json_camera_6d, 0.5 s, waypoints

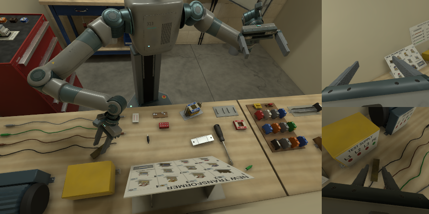R -302 198 731, -45 80 41, -73 -59 35, 50. L 414 -212 585, -9 85 -52, -98 1 19, 128. Base. Camera 775, 6 -57 -82
{"right": {"position": [-0.302, 0.198, 0.731], "rotation": [-0.521, 0.140, -0.842, -0.727, -0.589, 0.352], "gripper": 0.050}, "left": {"position": [0.414, -0.212, 0.585], "rotation": [-0.166, -0.525, -0.835, -0.982, 0.007, 0.190], "gripper": 0.128}, "base": [0.000, 0.000, 0.000]}

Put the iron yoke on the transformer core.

{"right": {"position": [-0.309, 0.216, 0.748], "rotation": [-0.521, 0.139, -0.842, -0.727, -0.589, 0.352], "gripper": 0.050}, "left": {"position": [0.414, -0.212, 0.585], "rotation": [-0.165, -0.526, -0.835, -0.982, 0.007, 0.190], "gripper": 0.128}, "base": [0.000, 0.000, 0.000]}
